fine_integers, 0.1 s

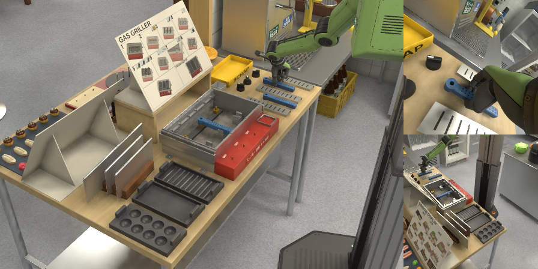R 355 -562 837, 4 10 -99, -40 -91 -10, 17, tips 15 32 124, 23 64 125, 7 64 125, -10 41 57. Base. Camera 306 1423 2008, 16 -78 -60, -98 -20 0
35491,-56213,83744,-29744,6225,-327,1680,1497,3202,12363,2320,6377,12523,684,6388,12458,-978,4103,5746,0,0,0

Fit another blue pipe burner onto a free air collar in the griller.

35698,-55935,86315,-30025,6563,-132,220,1624,5170,11642,2221,5381,12223,614,5375,12057,-976,4108,5734,-2,0,0
